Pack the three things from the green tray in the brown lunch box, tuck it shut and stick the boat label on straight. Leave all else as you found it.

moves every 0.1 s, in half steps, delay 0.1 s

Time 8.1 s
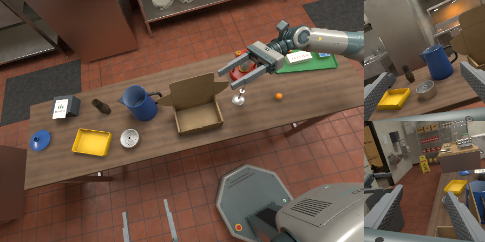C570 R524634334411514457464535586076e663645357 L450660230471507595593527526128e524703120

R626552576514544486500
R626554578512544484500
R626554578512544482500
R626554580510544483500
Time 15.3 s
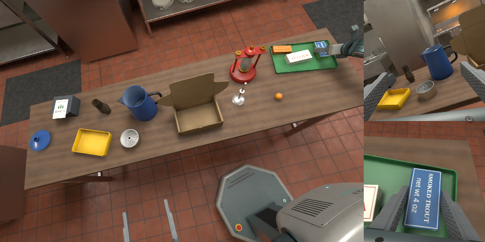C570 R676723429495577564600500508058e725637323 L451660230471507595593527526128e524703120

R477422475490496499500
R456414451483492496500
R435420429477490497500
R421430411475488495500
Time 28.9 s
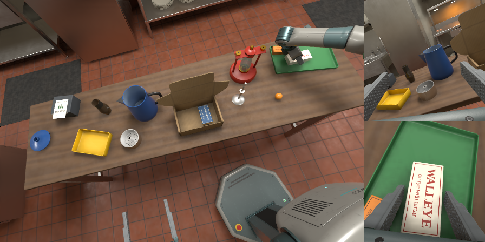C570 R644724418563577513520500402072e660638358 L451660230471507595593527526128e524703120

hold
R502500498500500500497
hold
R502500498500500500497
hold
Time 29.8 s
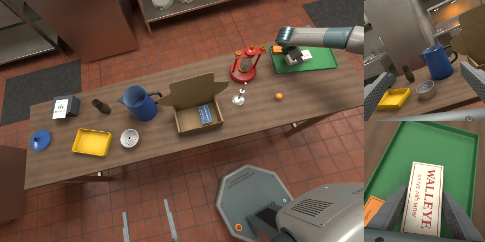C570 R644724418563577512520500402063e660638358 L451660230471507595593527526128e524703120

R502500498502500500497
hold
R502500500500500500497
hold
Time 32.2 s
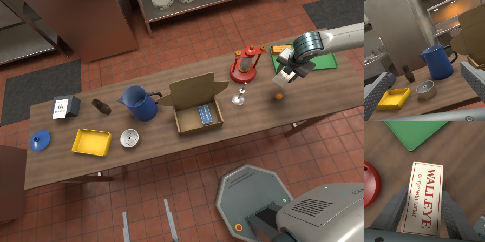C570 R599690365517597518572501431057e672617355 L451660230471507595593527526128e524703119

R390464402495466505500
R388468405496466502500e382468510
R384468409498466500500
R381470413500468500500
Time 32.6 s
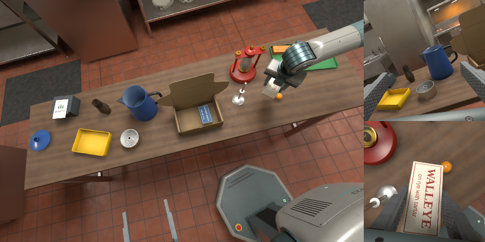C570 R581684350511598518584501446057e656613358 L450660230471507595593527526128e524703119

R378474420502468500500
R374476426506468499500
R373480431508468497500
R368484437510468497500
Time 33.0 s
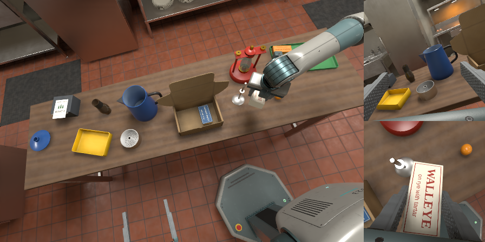C570 R562680337508598520592500462057e633609357 L450660230471507595593527526128e524703120

R364488444512468497500e352478455
R362496454516466498500
R361500462518466498500
R358508471522468499500
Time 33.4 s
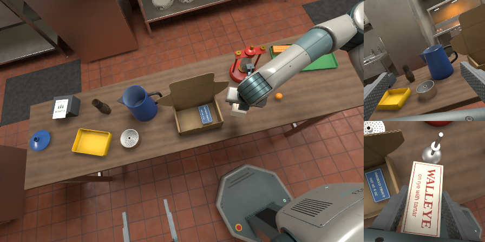C570 R540678328507596528598499479057e609606351 L450661230471507595593526526128e524703120

R355514481524468499500
R354524493526468501500
R355534503529468503500
R361546515531468504500
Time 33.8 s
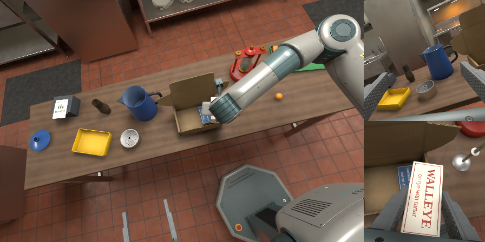C570 R516680324502592540600499497057e587606340 L450661230471507595593526527128e524703120

R370556522533468504500
R386566528533470506500
R407570527531474506500
R438564523525480507500
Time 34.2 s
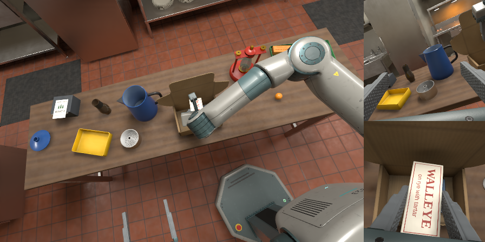C570 R494688327493584554599499513057e572611329 L450661229471507595593526526128e524703120

R466552516517486506500
R487532510
hold
hold
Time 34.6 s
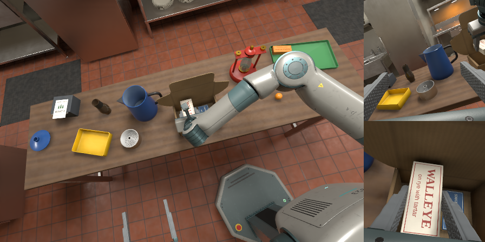C570 R486697330486577562597500522057e567618325 L450661230471507595593526526128e524703120

R502502500
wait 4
R504500500
hold
hold
R504506500
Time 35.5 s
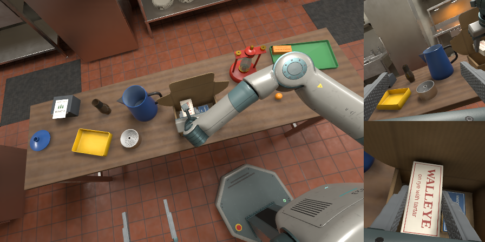C570 R486698330485577562597500523057e567618326 L450661230471507595593526526128e524703120

R504516500e496504497
R504536498e493514495
R504556498
R504572498
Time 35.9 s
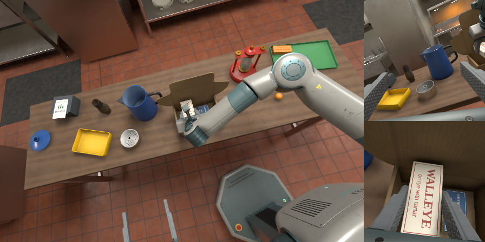C570 R486701330485577562597500523057e567619325 L450661230471507595593526526128e524703120

R502580500
R502582500
R502578500
R502568498
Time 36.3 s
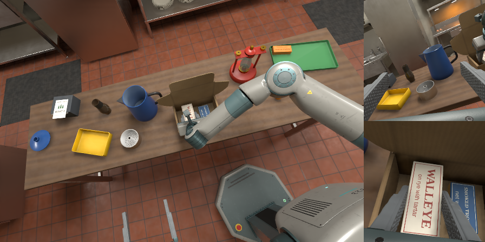C570 R486714330485577562597500523057e565627324 L450661230471507595593526526128e524703120

R502556498
R504540498
R504528500e502528500
Re502522502
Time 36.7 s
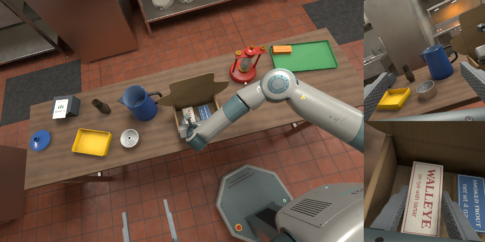C570 R486723330485577562597500523057e564634323 L450661230471507595593526526128e524703120

hold
hold
hold
hold
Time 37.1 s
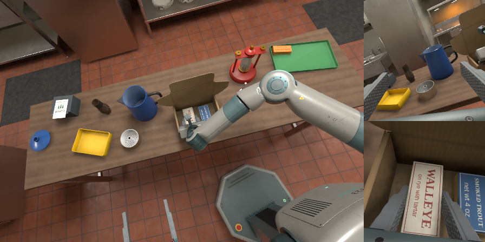C570 R486724330485577562597500523057e565637324 L450661230471507595593526526128e524703120

hold
R502500500500500500515
hold
hold
hold
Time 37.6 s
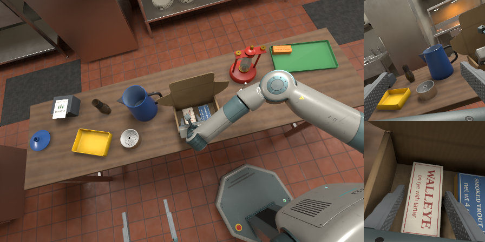C570 R486724331485577562597500523072e564637324 L450661230471507595593526526128e524703120

R504494498
R503480494
R505452489
R506420483
R510392481
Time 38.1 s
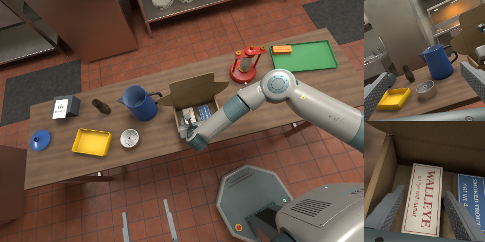C570 R486721330485577562597500523072e565635324 L450661230471507595593526526128e524703120

R514372478
R532372482500502500500e520410516
R558382493500504500500e538408528
R588400508
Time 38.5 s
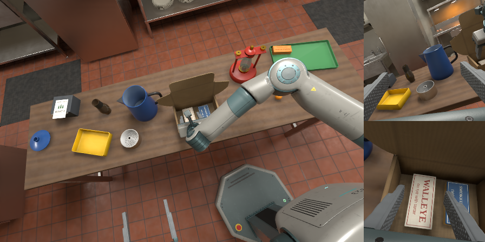C570 R488702327485577562597500523072e567623326 L450661229471507595593526526128e524703120

R611420523502506500500
R627436533500506500500
R636448540500508498500
R638454544500508498500
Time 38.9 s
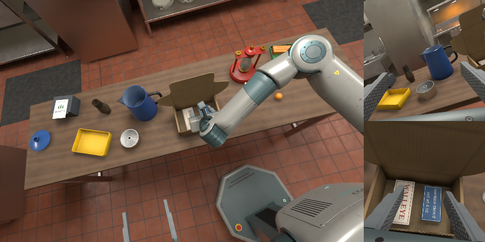C570 R503688329486576563598501521072e577610334 L450661230471507595593526526128e524703120

R639458548500508498500e610458559
R639462552500508498500e615458555
R639464554500508498500e623460552
R640468556500508498500e628468547
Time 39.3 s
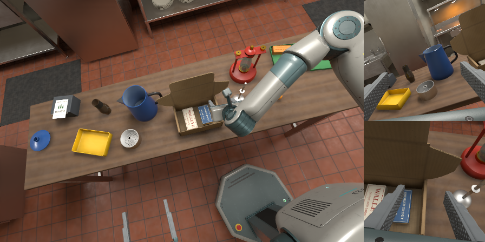C570 R524680336488577563598501517072e595603344 L450660230471507595593527526128e524703120

R638468560500508500500e638470542
R636472562500508500500e641476536
R635472567500508500500e651478530
R633476569500508498500e652486524
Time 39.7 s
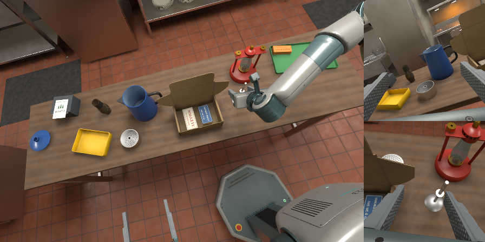C570 R546675346491576564599501514072e617598351 L450661230471507595593526526128e524703120

R629480571500508498500e653492516
R628484575e658498507
R626490580500506500500e661506499
R625492586500506500500e662512491
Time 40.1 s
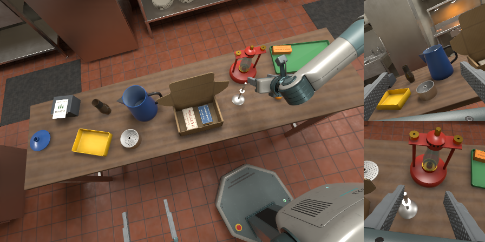C570 R564671355493577564599500510072e642597354 L450660230471507595593527526128e524703120

R621498588500508500500e655522486
R618506593e644528477
R612512595502508500500e636532474
R607520600
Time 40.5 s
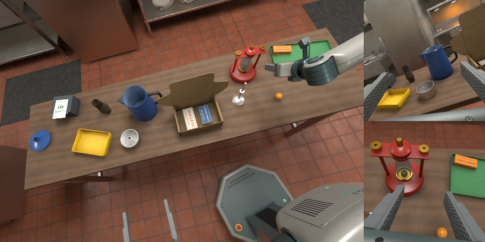C570 R586670371496577564600500506072e668599353 L451660230471507595593527526128e524703120

R601528605502508500500
R595538608500506500500
R590546610500506500500e578546475
R582554611500506500500e560542479
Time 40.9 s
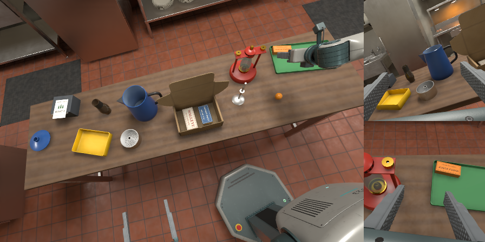C570 R603674388498577564600500503072e687607348 L451660230471507595593527526128e524703120

R573564610502506500500e543538485
R565572609502506500500e525540493
R557582608502506500500e510542501
R546586601502506500500e495540509
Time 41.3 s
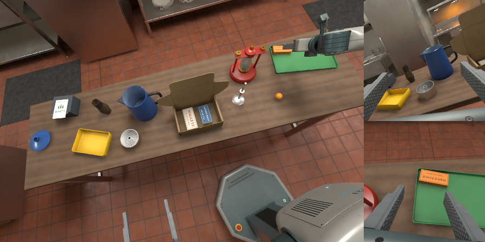C570 R615683406501577564600500499072e696613345 L451660230471507595593527526128e524703120

R535592589502506500500e484538514
R522582570
R512566549
R504542530
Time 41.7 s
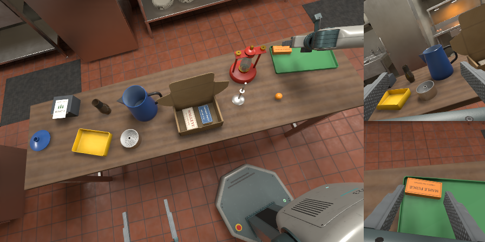C570 R622696420503577564600500496072e694619347 L451660230471507595593527526128e524703120

hold
R500510504
hold
hold
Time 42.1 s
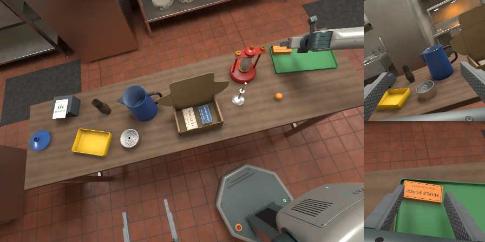C570 R623703425503577564600500496072e693622348 L451660230471507595593527526128e524703120

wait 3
R498500496
hold
hold
R500500498500502500500
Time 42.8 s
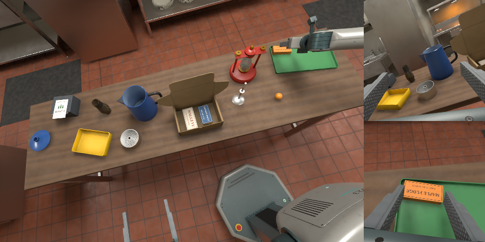C570 R623703425503576564600500496072e693622348 L451660230471507595593527526128e524703120

hold
hold
hold
R500508502500500500540
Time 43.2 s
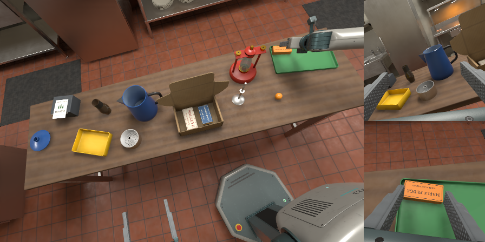C570 R622703425503576564600500495072e692622348 L451660230471507595593527526128e524703120

R501518508500500500540
R502536516500500500538
R501550524
R502562530
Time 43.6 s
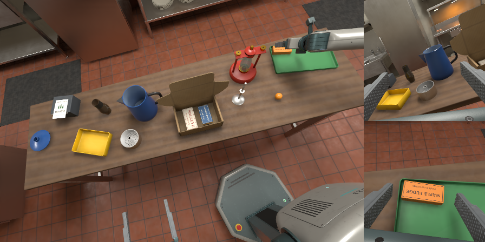C570 R623706426504577564600500495114e692623348 L451660230471507595593527526128e524703120

R502566532e471524513
R503562528
R503556524
R502542518
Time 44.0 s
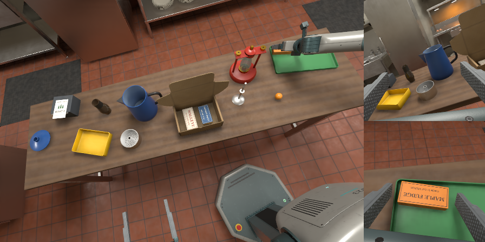C570 R623716431504577564600500495114e687627350 L451660230471507595593527526128e524703120

R501528512
R501516506
hold
hold
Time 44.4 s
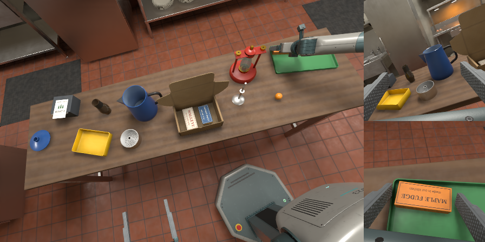C570 R623720434504577564600500495114e685630351 L451660230471507595593527526128e524703120

hold
R500500498500500500497
hold
R500500498500500500497
hold
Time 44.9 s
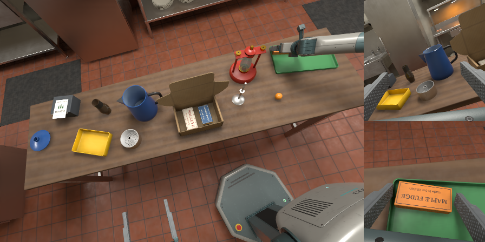C570 R623721434503577564600500495111e685630351 L451660230471507595593527526128e524703120

R500502498500500500497
hold
R502502500500500500497
R502500500
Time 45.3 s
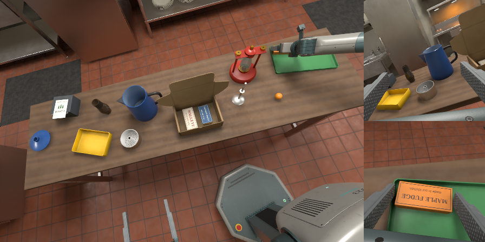C570 R623721434503577564600500495105e685630352 L451660230471507595593527526128e524703120

R502500500500500500497
hold
R500500498500500500497
hold
R500498498
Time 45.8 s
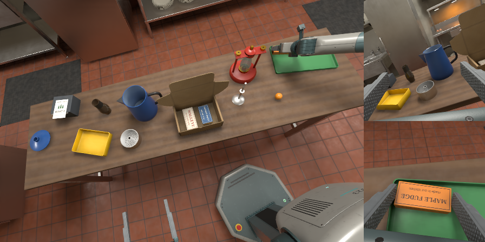C570 R623721434504577564600500495099e685630351 L451660230471507595593527526128e524703120

R500490498
R500474498
R499448494
R496424486e523460489
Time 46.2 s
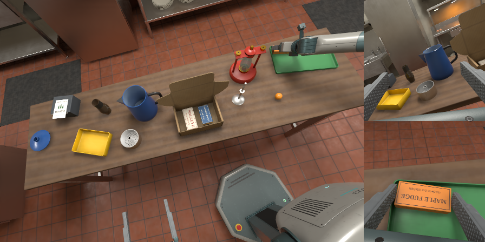C570 R623719434504577564600500495099e685630351 L451660230471507595593527526128e524703120

R488402469500498500497e527452487
R480390450500496500500e528448485
R472388431500494500500e528444483
R464390418500494500500
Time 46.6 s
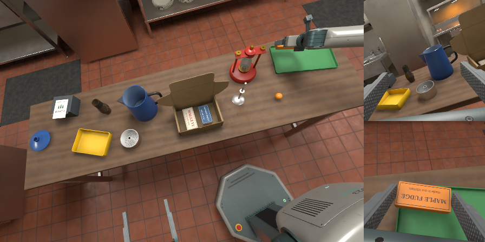C570 R621703429503577564600500496098e689623350 L451660230471507595593527526128e524703120

R459394410500494500500
R454400405500494500500
R450404401500494500500
R448410397500494500500e488452497
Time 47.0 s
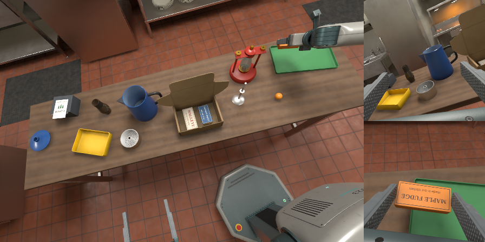C570 R614686415500577564600500500098e692615347 L451660230471507595593527526128e524703120

R443414396500494500500e474448501
R439418394500494500500e464444504
R433424393500494500500e453444508
R425430394500494500500e439442511
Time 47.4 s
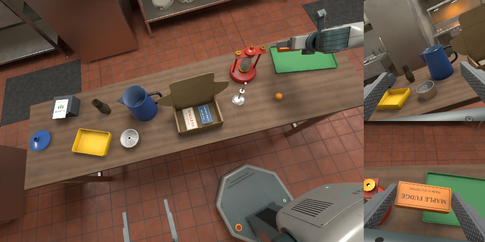C570 R605672399498576565600500503098e690607347 L451660230471507595593527526128e524703120

R419438395e423444515
R413446396498494500500e409440513
R407454396498494500500
R401462399500494500500
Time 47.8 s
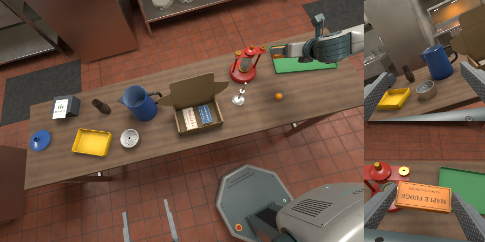C570 R592662382496577564600500506098e679598349 L451660230471507595593527526128e524703120

R396472402500494500500e372448509
R390482404500494500500
R386492409500494500500
R383500413500494500500e353474497
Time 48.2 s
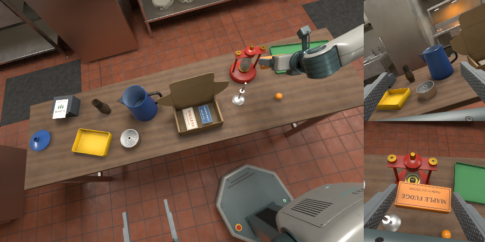C570 R575657367494576564600500509098e660590351 L450660230471507595593527526128e524703120

R381510417500494500500e350482492
R378518424500494500500e349490486
R377526428500494500500e351500481
R375532432500494500500e356510479
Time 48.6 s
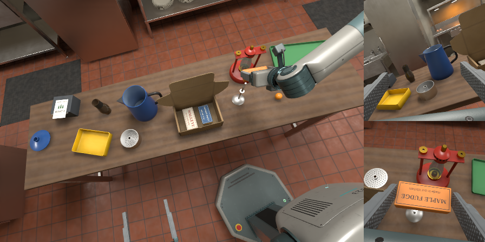C570 R558658355493576564599500512098e635587350 L450660230471507595593527526128e524703120

R376540436500492502500e360522474
R376546440e365530470
R377552444500492502500e373536467
R377558448e377542462
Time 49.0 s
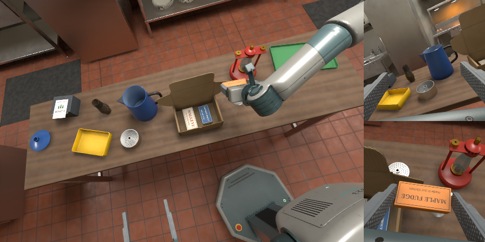C570 R535665344490576564599500515098e612589346 L450661230471507595593527527128e524703120

R379564452500492500500e382550460
R382570456e388554457
R385576461500492502500e396560456
R391580465
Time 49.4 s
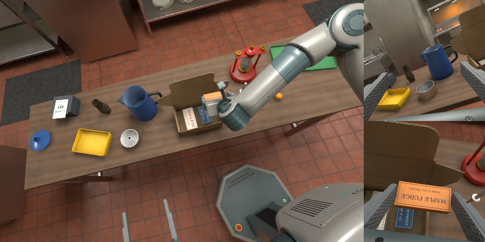C570 R515676337489577563598499519098e592597340 L450661230471507595593526526128e524703120

R404584471500494502500
R421584477500494502500
R446572486
R469556492
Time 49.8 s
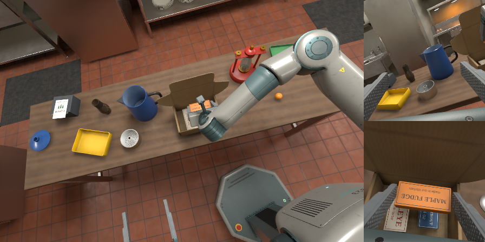C570 R499689332487577563598500521098e577608333 L450661229471507595593526526128e524703120

R488534497
R498516498500498500500
hold
hold
